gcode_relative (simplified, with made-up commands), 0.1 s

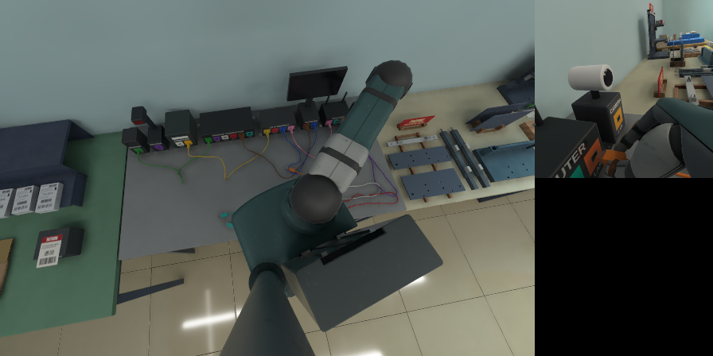R 388 -474 44, 73 -19 -65, -24 -97 2, 3, tips 16 33 124, 16 58 125, 7 45 63. Base. Head -24 69. Camera -9 150 903, 33 -15 -93, -41 -91 0

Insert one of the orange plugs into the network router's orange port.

G91 G1 X1.6 Y-0.1 Z-0.3 A-0.2 B0.1 C0.2 S0.0
